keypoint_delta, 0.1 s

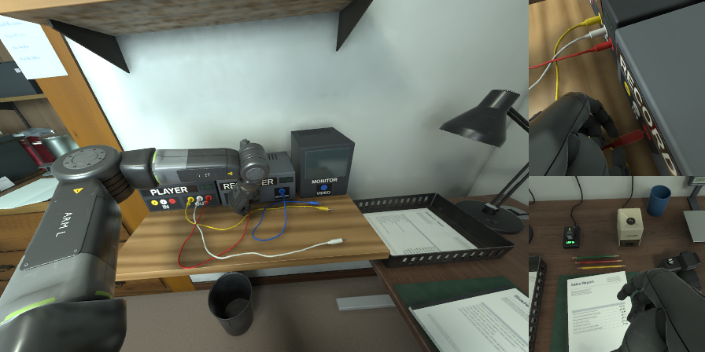R 439 244 79, -15 82 55, 86 38 -33, 50, tips 15 2 125, 15 91 125, 7 43 74, -10 40 66, -21 39 60. L -79 374 471, 32 84 44, 93 -38 3, 5, tips 17 -32 106, 18 -62 108, 6 -43 73, -10 -41 65, -22 -40 58. Base. Head 33 22. Camera 407, -5 50 87, 100 9 0

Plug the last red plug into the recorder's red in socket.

R500500500504502499496498502t500500500i500499500m500500500r500500500l500500500 L500500500495502500505498500t500495500i500505500m500499500r500500501l501500501 B500500500
